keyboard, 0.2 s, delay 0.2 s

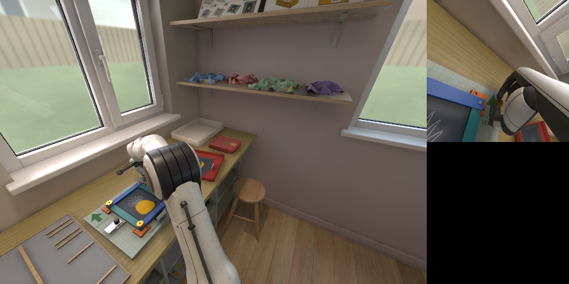R -375 619 707, 15 98 15, -70 0 72, 7, tips 25 45 155, 25 85 157, 9 63 93, -14 59 83, -31 58 75. Base. Camera 1452, 0 49 87, 100 0 0

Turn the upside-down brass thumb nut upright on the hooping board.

> d2 f2 w1 i6 l5 x4
